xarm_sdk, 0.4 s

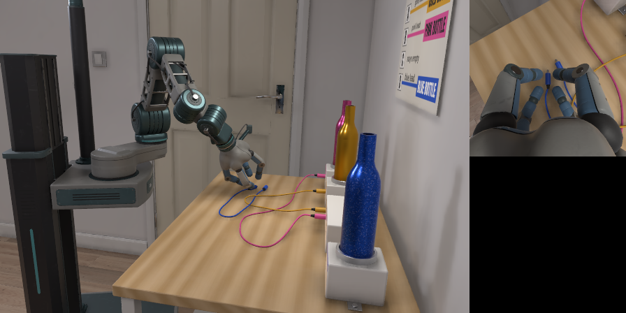R 498 -62 42, 50 37 -78, -3 -90 -44, 33, tips 0 -26 157, 27 0 158, 0 26 158, -26 0 158. Base. Camera 298 -1216 409, 12 96 -24, 99 -12 2
arm.set_servo_cartesian([498.0, -62.0, 42.1, -150.5, -25.8, -15.6])
arm.set_gripper_position(176)
arm.move_thumb(0.0, -26.0, 157.3)
arm.move_index(26.6, 0.0, 157.5)
arm.move_middle(0.0, 26.2, 157.9)
arm.move_ring(-26.0, 0.0, 157.7)
base.move(0.0, 0.0, 0.0)

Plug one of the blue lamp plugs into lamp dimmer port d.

arm.set_servo_cartesian([510.9, -53.3, 20.7, -150.7, -25.9, -15.6])
arm.set_gripper_position(119)
arm.move_thumb(0.0, -21.0, 157.3)
arm.move_index(21.6, 0.0, 157.5)
arm.move_middle(0.0, 20.2, 157.9)
arm.move_ring(-21.1, 0.0, 157.7)
